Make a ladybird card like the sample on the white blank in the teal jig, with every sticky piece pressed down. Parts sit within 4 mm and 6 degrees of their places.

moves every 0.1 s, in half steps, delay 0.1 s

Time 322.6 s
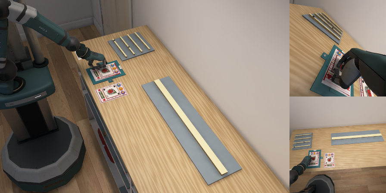C547 R440768549500600500596500528000t517537607i518556608m506543574e351655519

Ri501495500
R500506500i501495499
R500510500t500502500
R499510498t500504500
R499508498t501502500i500499500
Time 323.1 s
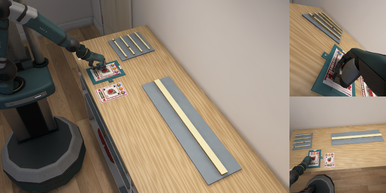C547 R440769549500600501596499528000t517539607i519552608m506543574e352655519

R500508500t500501499i500498499m500500499
Rm500500497
hold
Rm500500497
Rt501502500m500500497
hold
Rm500500498
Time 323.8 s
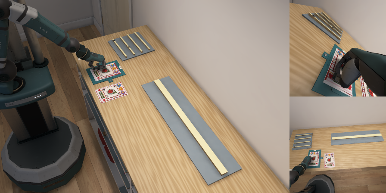C547 R440769550501600501596499528000t517539606i519551607m506544569e352656519

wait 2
R500498500499498502500t501501500i500501500m500500501
R502486499t500499501i499504501m500499503
R509464508498498501500t500497501i499506501m500500506
R518448520500496500500t500495500i499507500
R539460541500494500500t500495500i499506500m500500502
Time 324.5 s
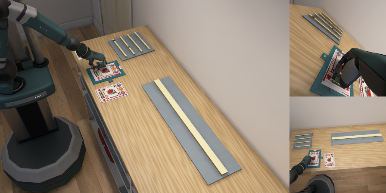C547 R441764551500600500596500530000t517538606i519555608m506543573e350655519

R559480560500490500500m500500501
R569492572500490500500
R567494574500490500500
R567496574500492500500
R569498574502492499500
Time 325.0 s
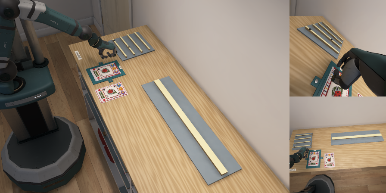C547 R457759567499600499593501537003t517534606i518560608m506543574e364661526

R567498572501492498500
R567496572501492498500
R564496571502494499500
R561498566502494499500
R552498558
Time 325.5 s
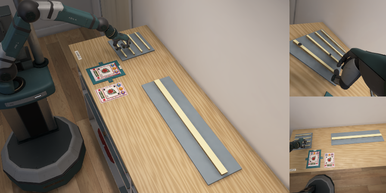C547 R475759586499600499590502543003t517534606i518560608m506543575e379672536

R540496545501496498500
R522498525
hold
hold
R500500500500500500500
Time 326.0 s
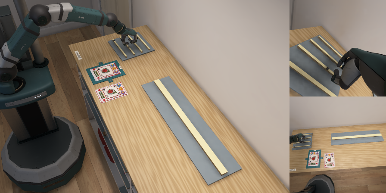C547 R482758594500600500589501545003t517534606i518560608m506543575e384677540

R500500500
hold
hold
hold
R496512509500498500500
R491526519
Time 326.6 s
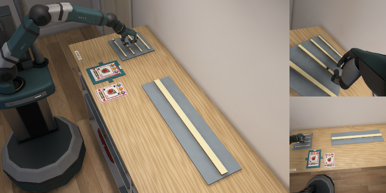C547 R482758594500600500589501545003t517534606i518560608m506543575e384678540

R491532519502498499500
R494528514501498498500
R496524507
R497522505
hold
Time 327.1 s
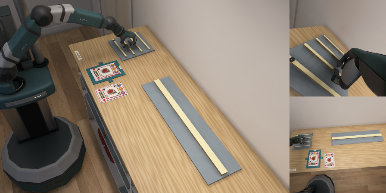C547 R481766598500600500588500547003t517534606i518560608m506543575e385680542

hold
hold
R499500498
Rt500505500i501495500
hold
Ri500495500
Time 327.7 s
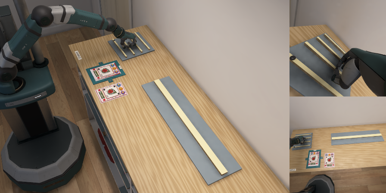C547 R481767598500600500588500547000t517537606i519557608m506543575e385680542

Rt500499500i500499500
Rt500499498i500498498m500500499
Rm500500497
Rt501501499i501497498
Ri500498500m500500497
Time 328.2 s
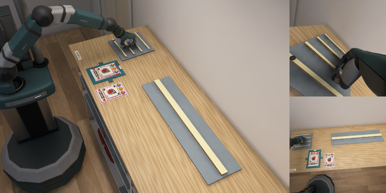C547 R481767598500600500588500547000t517535605i519556607m507543572e385680542

Rm500500497
Rm500500497
Rt500502499
R500496500
R499476498498500501500
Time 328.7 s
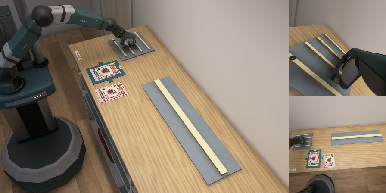C547 R481767598500600500588500547000t518535606i519556608m507543569e385680542

R499454490
R497456461498504501500
R496472430500510500500
R495488406500514500500
R495496395500516500500
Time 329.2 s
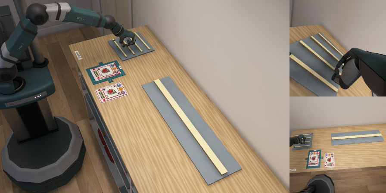C547 R480759585500600500591500542000t518536606i519556608m507543569e381673535

R491500390501518502500
R488500387501518502500
R484500388500518500500
R482500387498518501500
R478500388498518501500
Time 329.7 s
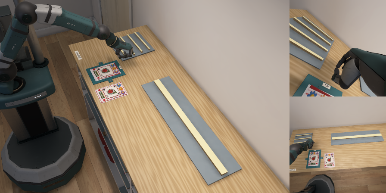C547 R476759556500600500597500526000t518536606i519556608m507543569e374665524

R476502388498518501500
R473500391500520500500
R472500396501520502500
R474500410498516501500
R479500429498512501500
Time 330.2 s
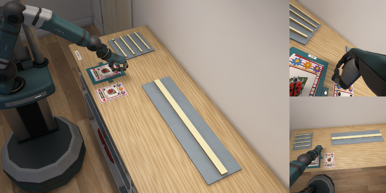C547 R469759529500600500600500509000t518536606i519556608m507543569e366660516

R490500457
hold
hold
hold
hold
hold
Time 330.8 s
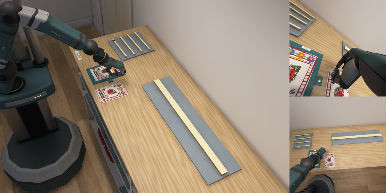C547 R468759524500600499600500506000t518536606i519556608m507543569e365660514

B496500500
B485500500
B469500500
B455500500
B447500500
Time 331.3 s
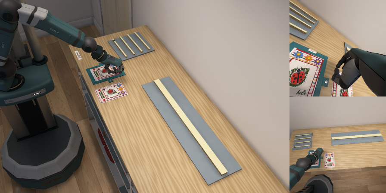C547 R463759535499600500600501506000t518536606i519556608m507543569e360660525

B445500500
B450500500
B460500500
B474500500
B489500500
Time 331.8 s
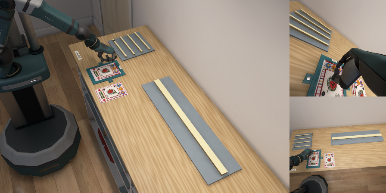C547 R453759556500600499600500506000t518536606i519556608m507543569e350660546

Ri501497499
hold
hold
hold
hold
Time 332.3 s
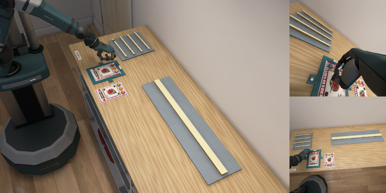C547 R453759556500600499600500506000t518535606i519555608m507543569e349660546

hold
R500502500
R499520498
R501538498502502499500
R501540498
R499532498
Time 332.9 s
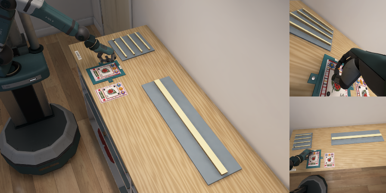C547 R453764556500600500600500505000t518535606i519555608m507543569e353661546

R499526498
R499522498
R500512500
Rt500502500i500498499
Rt500501500i500499500
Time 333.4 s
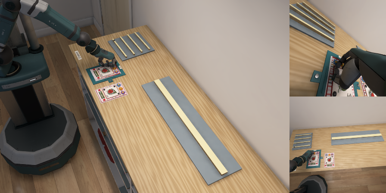C547 R453769556500600500600500505000t518535606i519555608m507543569e355662547

Rt500499500i500501500
R499500498t500497501i500503500
hold
Rt500499500i499504500m500500502
Rt500501499m500500504
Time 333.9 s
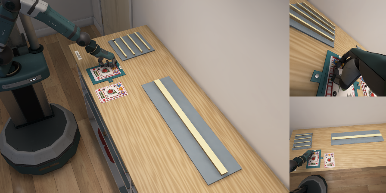C547 R453769555500600500600500505002t518533607i519558608m507543569e355662547

Rm500500504
R500498500
R500492500m500500502
R500486500
Ri500500499
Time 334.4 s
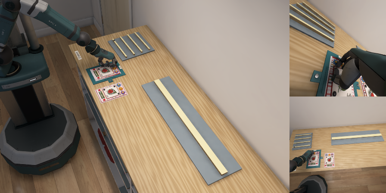C547 R453768555500600500600500505002t518534606i518560608m507543573e354662546

R500496500
R500500500500500500500
hold
Rt500504500i500495500
hold
R498500501
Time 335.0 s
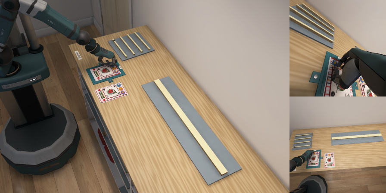C547 R453768556500600500600500505000t518537606i518557608m507543574e354662546

Rt500502500i501495500
Ri501495500
R500504500t500502500
R500510500t500500499
R500512500t500501499i500498499m500500498
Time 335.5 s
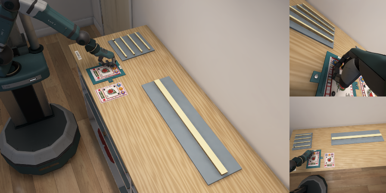C547 R453769556500600500600500505000t518539606i519552608m507543574e355662547

R500508500m500500497
R498506499t500502500m500500497
R498506499500500500500m500500497
hold
Rm500500498
hold
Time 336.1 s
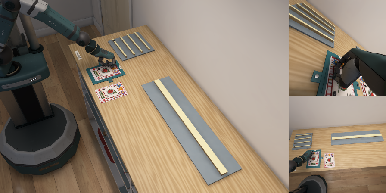C547 R453769556500600500600500505000t518539605i519551607m507543569e355662547

hold
R498498499
R499486502t500499500i500502500m500500502
R502462514501498502500t500498501i499505501m499500505
R503446532500494500500t500495500i499508500
R506458563500486500500t500495501i499508501m500500502
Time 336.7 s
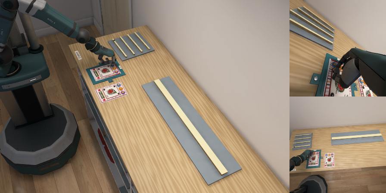C547 R453762559500600500600500507000t518537606i519556608m506543573e352661547

R510480591500482500500i499505500m500500502
R512494607500480500500m500500501
R513496609500480500500t500499500
R511494609500480500500
R511496609500480500500
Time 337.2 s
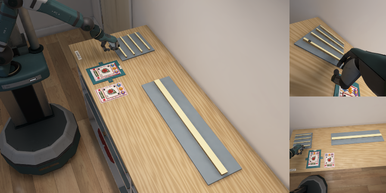C547 R456759585500600500597501525003t517533606i518560608m506543574e355663555

R508496608502482499500
R509496604502484499500
R507496590502486499500
R506498569500488500500
R502498541
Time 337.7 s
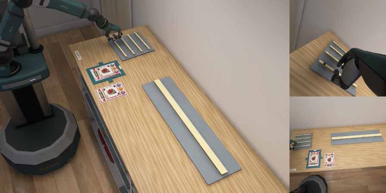C547 R459758609499600499592501539003t517533606i518560608m506543574e360668563

hold
hold
hold
R495514510501498498500
R489528520501496498500
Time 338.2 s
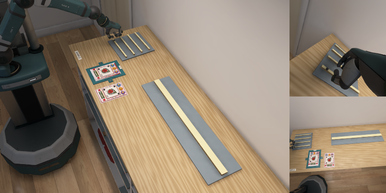C547 R459759611500600500592500540003t517533606i518560608m506543574e361668564

R489532520
R492528515500498500500
R496524507
R497520503
R498512501
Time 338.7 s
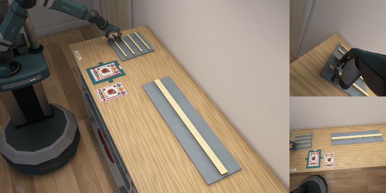C547 R457766614500600500591500542003t517533606i518560608m506543574e362670566

hold
hold
Rt500505500i501495500
hold
Ri501495500
Ri500499500
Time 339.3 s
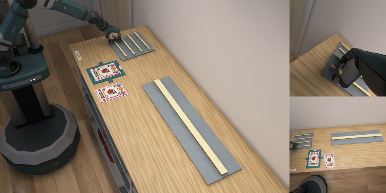C547 R457767615500600500591499542000t517537607i519557608m506543574e363670566

Rt500499499i500498499
Ri500497498m500500497
Rt500500498i500496498
Rm500500497
Rm500500497
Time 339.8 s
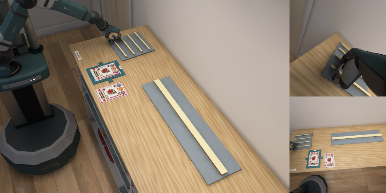C547 R457767615500600500591500542000t517535606i519556608m506543571e363670566

hold
hold
Rm500500499
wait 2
R499476498
R502454491
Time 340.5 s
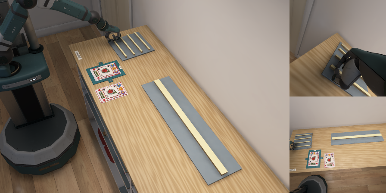C547 R457765614500600500591500542000t517535606i519555608m506543569e362670566

R505454465500506500500
R509472437500512500500
R512488413499516502500
R514496398498518501500
R512500392500518500500
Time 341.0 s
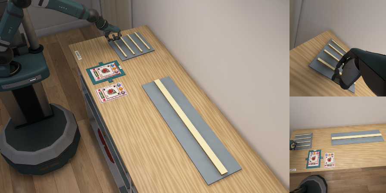C547 R459759597500600500595500532000t517535606i519555608m506543569e359666559

R510500391500520500500
R508500390500520500500
R503500389500520500500
R499500388500520500500
R497500388498520501500
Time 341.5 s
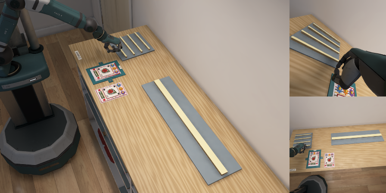C547 R461759569500600501599500513000t517535606i519555608m506543569e356663550

R495500391498520501500
R493500398500518500500
R493500410500516500500
R494500429500514500500
R495500456
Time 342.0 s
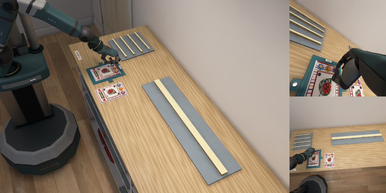C547 R459759545500600501600500497000t517535606i519555608m506543569e354662544

hold
hold
hold
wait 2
R501500498500500500500
hold
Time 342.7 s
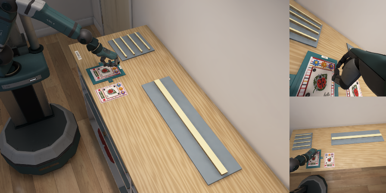C547 R459759543500600500600500496000t517535606i519555608m506543569e354662543

hold
hold
R499520498
R501538498
R503542497
R501532498
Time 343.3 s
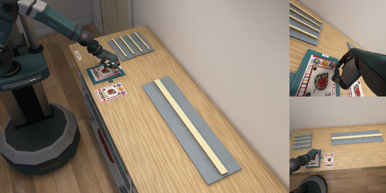C547 R459764543500600500600500496000t517535606i519555608m506543569e357663543

R499526498
R500522500
R500512500
Ri500499500
Rt500501500
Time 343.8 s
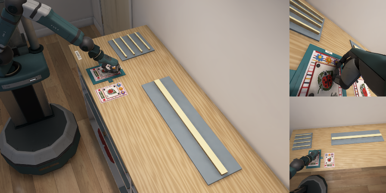C547 R459770542500600500600500496000t517535606i519555608m506543569e359665543

Rt500499500i500501500
Rt500497501i500502500
R500500500t500497500
Rt500499500i499504500m500500502
Rt500501500
